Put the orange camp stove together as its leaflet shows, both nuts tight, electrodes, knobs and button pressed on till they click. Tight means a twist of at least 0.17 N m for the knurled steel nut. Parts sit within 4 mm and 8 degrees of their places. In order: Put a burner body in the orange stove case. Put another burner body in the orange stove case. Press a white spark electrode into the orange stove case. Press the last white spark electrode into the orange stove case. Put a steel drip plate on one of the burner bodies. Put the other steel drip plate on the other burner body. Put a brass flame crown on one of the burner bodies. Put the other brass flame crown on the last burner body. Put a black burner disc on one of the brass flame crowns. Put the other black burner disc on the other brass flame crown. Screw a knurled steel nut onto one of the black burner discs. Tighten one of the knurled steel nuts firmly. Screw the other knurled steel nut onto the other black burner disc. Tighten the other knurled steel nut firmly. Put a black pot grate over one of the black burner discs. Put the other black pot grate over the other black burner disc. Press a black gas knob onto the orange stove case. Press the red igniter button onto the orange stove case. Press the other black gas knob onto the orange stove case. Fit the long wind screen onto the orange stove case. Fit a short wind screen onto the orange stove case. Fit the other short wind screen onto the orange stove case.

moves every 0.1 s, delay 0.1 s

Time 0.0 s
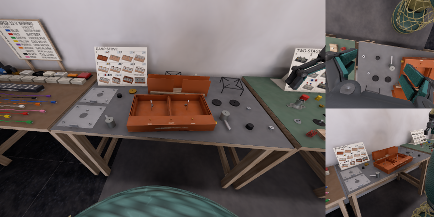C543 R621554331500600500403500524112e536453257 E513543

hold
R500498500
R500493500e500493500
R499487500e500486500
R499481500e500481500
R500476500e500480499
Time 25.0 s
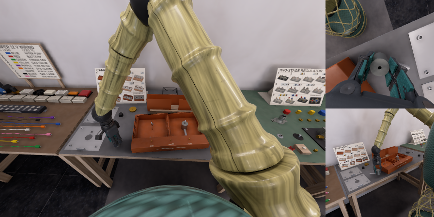C543 R431655349500600500423500563040e497499340 E482543

R528472517500465500500e558497523
R528477517500463499500e557502523
R528481516500463499500e555506521
R529484517500464499500e552509518
R528485517500463500500e551510516
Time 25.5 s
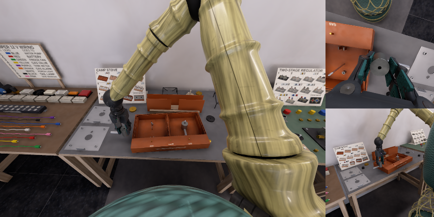C543 R446641358500600500400500500040e528498351 E482543

R528487517500463500500e549512515
R528490517500463499500e547514513
R529492517500463499500e546516511
R528493517500463500500
R528493517500463500500
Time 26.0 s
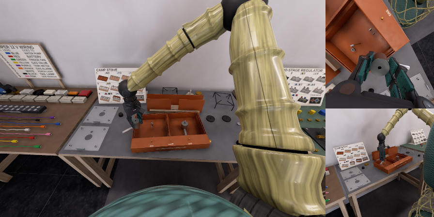C543 R462635368500600500424500435040e556505358 E482543

R528496516500464499500e540518506
R527498516500464499500
R526500515500466500500
R522502513500471500500
R518505510500476499500e521515503
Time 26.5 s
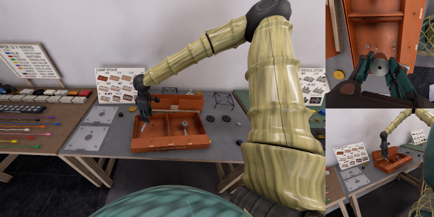C543 R477634376500600500481500402040e577513360 E482543

R512508507500483499500
R508509505500489500500
R504506502
R501504500500498500500
hold
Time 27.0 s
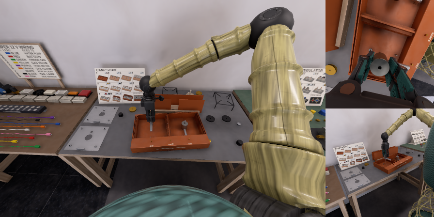C543 R482638379500600500505500400040e584519362 E482543

hold
hold
hold
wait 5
R499500499
R498500499501500499500
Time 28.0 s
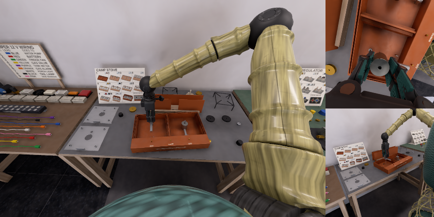C543 R482638379500600499505499400040e584519362 E482543

R499501499
R499502499
R500504500
R500505500
R499505500
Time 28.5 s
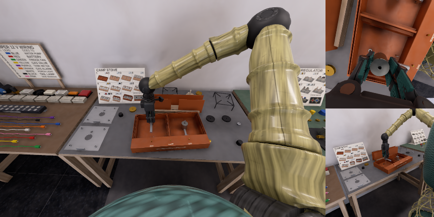C543 R482640379501600500505500400040e583519362 E482543

R499505500
R500504500
hold
hold
R500500499
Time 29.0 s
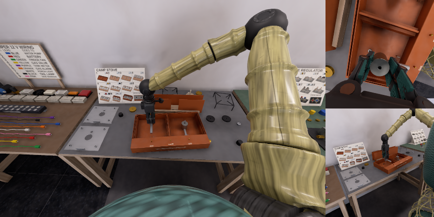C543 R482642379501600500505500400040e582520363 E482543

R499504499
R499509500e499508504
R500517500
R501524500
R500526500
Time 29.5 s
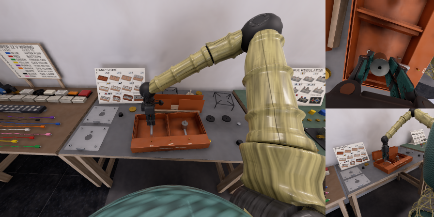C543 R482648379501600500505500400040e581523364 E482543

R499525499e494514508
R499520499e496512507
R500515500
R500511500
R500508499
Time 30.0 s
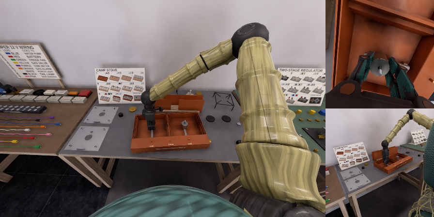C543 R482660379501600500505500400040e577529368 E482543

R500504499
hold
R500500500
hold
R500501500500500500516
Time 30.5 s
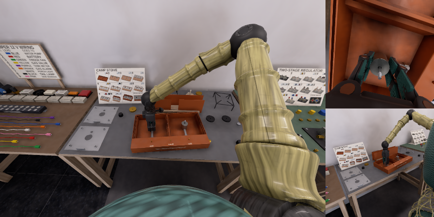C543 R482661379501600500505500400040e576530369 E482543

hold
hold
hold
R499499499
hold
hold
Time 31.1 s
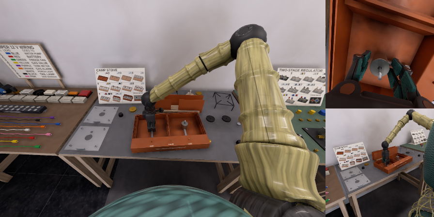C543 R482661379501600500505500400056e576530369 E482543

R500500500
hold
R500499500
R500493500
R500484500
R503470503500501500500e513487491
R507459509500502500500e521485488
R514455520500505500500e527483485
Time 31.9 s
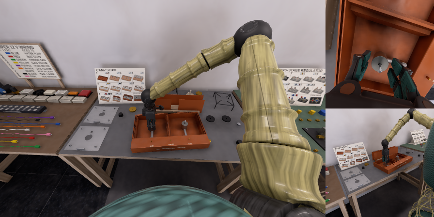C543 R482654380501600500505500400056e579526367 E482543

R521455530500508500504e530485484
R527462537500510500500e532491485
R531469543500512500503e528496488
R534478546500512499500e523501491
R535483548500512499500e519503493
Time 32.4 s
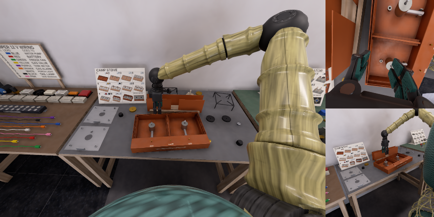C543 R495632397500600500489500401060e595521359 E482543

R535490549500513500500e516506496
R535494549500513500503e512508499
R536498550500513500500e508510501
R536502550501513499500e505511503
R535504549501514499500e502512505
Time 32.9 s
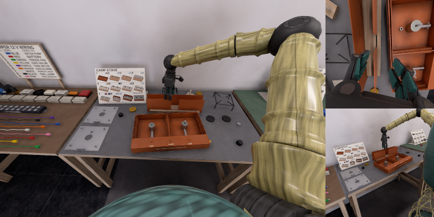C543 R515627424500600499465499406062e604524357 E482543

R535505549501514500500e500513506
R536506550501513500500e497515508
R536506550501513499504e493514509
R535507549501513499500e490516511
R535506549501513499500e488518512
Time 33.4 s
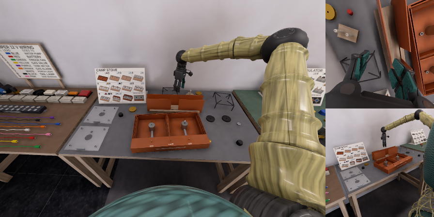C543 R535629451500600499443499418065e603532361 E482543

R535506550501513499500e485521513
R534506549501513500500
R531506544501512500500
R525504537502510499500
R516502525502507499503
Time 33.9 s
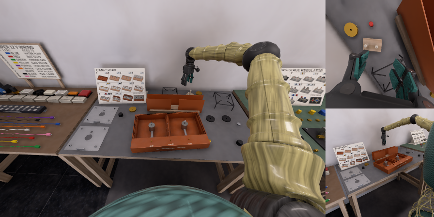C543 R554633477499600498425498434066e594544368 E482543

R510501516501504499503
R505501508501502499495
R501500504
hold
hold
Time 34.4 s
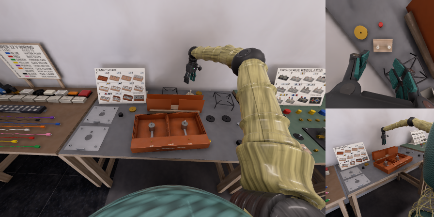C543 R560634486500600500420499440064e588550372 E482543

R499500499
hold
hold
hold
R500500499500504500500
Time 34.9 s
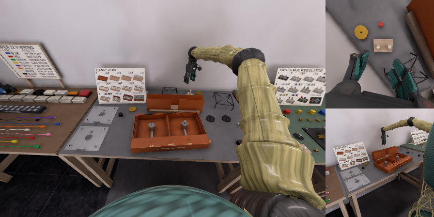C543 R560634486500600500420500440064e588550372 E482543

R502501499500508500494
R504503499500514500500
R505504499500521500487e503502499
R506506498500527500500e504502499
R508508498500531500500e503500499
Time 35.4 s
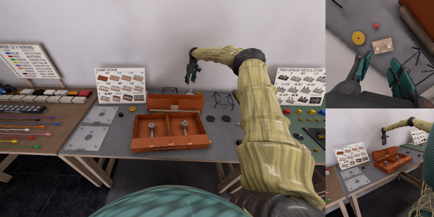C543 R562636486500600500407500464051e589550372 E482543

R509511499500532500500e502502499
R508514499500531500500
R507519498500527500500
R505520499500521500503
R503518499500513499503
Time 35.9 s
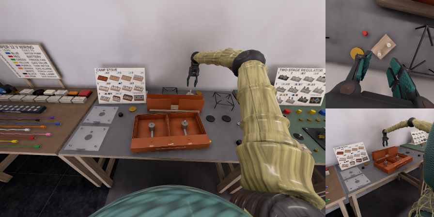C543 R567644485500600500402500519051e589551372 E482543

R501512499501506500503
R500507499500502500496
R500503499
hold
hold
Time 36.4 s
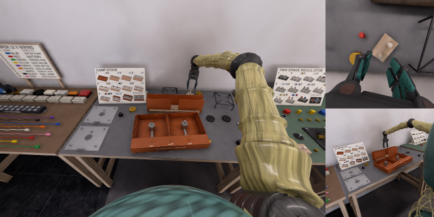C543 R567649485500600499404500528050e588554373 E482543

hold
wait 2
R499503497
R498508494501501500486
R498516495
R499521497500501500480
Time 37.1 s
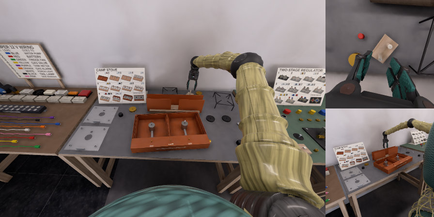C543 R567651484500600500404500528049e590554372 E482543

R499520498e501513502
R499513500
R500505499
hold
hold
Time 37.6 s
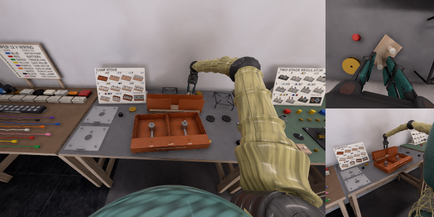C543 R567660483500600500404500529029e589559373 E482543

hold
R500500500500500500470
hold
R499499499
hold
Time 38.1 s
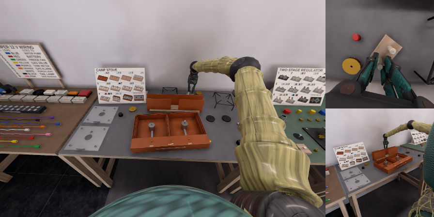C543 R567660483500600500404500529006e589559373 E482543

hold
hold
hold
hold
R499492499500499500500
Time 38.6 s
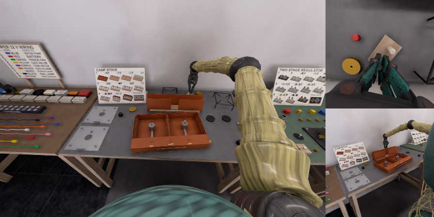C543 R567660483500600500404500529005e590558373 E482543

R499483498
R498470493500497500500
R496459487500493500500
R492452477500487500500e523463483
R489451468500482500500e529461478
